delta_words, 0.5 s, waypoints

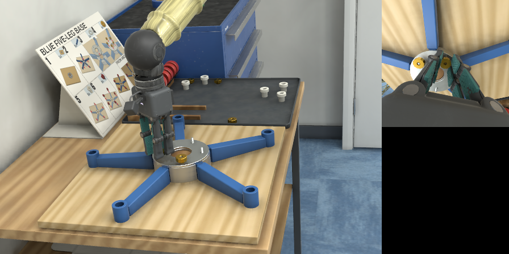R -131 563 1135, 0 100 0, -63 0 78, 22. Base. Camera 657, -4 42 91, 99 10 0

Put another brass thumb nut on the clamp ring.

R up 1 away 2 tipaway 1 cw 56 close 22 B500500500
